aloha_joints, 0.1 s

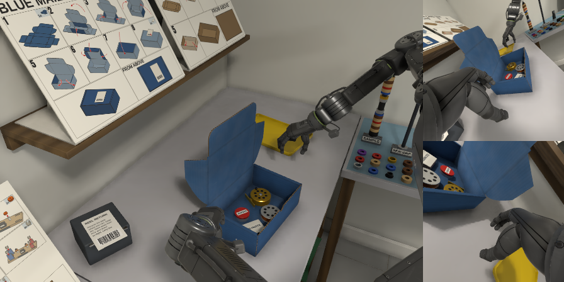R joints 25 94 -59 133 24 -39 62, 394 -336 860, 9 -8 -99, 98 20 7, 52, tips 12 6 104, 20 72 106, 6 71 105, -9 34 56, -18 33 50. L joints 77 52 -93 90 134 -49 -61, 505 132 910, -11 -29 -95, -23 94 -26, 60, tips 13 -3 104, 18 -75 105, 3 -76 105, -11 -77 102, -23 -78 91. Torso joints 707. Base. Camera 359 652 1507, 25 -80 -54, -95 -30 0
[1.349, 0.909, -1.619, 1.577, 2.330, -0.847, -1.058, 0.74, 0.013, -0.003, 0.104, 0.018, -0.075, 0.105, 0.003, -0.076, 0.105, -0.011, -0.077, 0.102, -0.023, -0.078, 0.091, 0.440, 1.635, -1.028, 2.323, 0.425, -0.673, 1.075, 0.65, 0.012, 0.006, 0.104, 0.020, 0.072, 0.106, 0.006, 0.071, 0.105, -0.009, 0.034, 0.056, -0.018, 0.033, 0.050, 0.707, 0.000, 0.000, 0.000]

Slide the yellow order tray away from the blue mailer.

[1.349, 0.909, -1.619, 1.577, 2.330, -0.847, -1.057, 0.74, 0.013, -0.003, 0.105, 0.018, -0.076, 0.105, 0.003, -0.077, 0.105, -0.011, -0.077, 0.102, -0.023, -0.078, 0.091, 0.421, 1.689, -1.128, 2.272, 0.124, -0.793, 1.515, 0.66, 0.013, 0.006, 0.105, 0.020, 0.072, 0.106, 0.006, 0.071, 0.105, -0.009, 0.034, 0.055, -0.017, 0.033, 0.049, 0.707, 0.000, 0.000, 0.000]
